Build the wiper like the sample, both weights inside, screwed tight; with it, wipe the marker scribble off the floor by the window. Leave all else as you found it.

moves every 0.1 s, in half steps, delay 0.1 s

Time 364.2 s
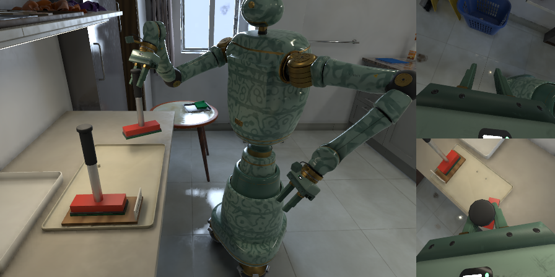C527 R433576501469584455417500556029e460586575 L566654426444582490482500598040e641553441

B518531520
B514525516
B510518512
B506511507
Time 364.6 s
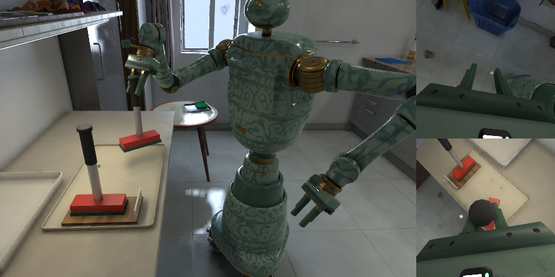C527 R436576478472584453414500551029e459586552 L574654411445582487476500597040e648553429

hold
hold
hold
hold
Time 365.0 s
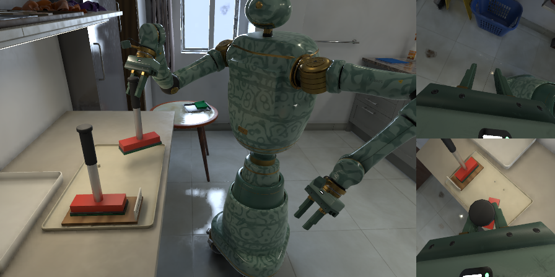C527 R437576476472584453414500550029e460586548 L575654409445582486476500597040e650553427

hold
hold
hold
hold
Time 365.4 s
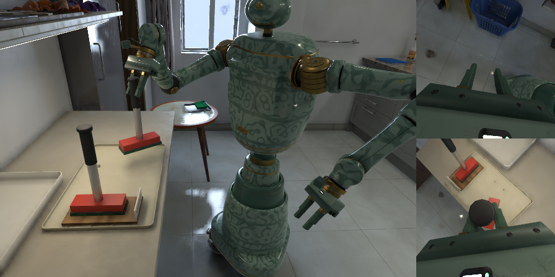C527 R437576476472584453414500550029e459585548 L575654409445582486476500597040e650553427

hold
R490524508498500501500e501522519
R482552514496500501500e510546531
R484558513
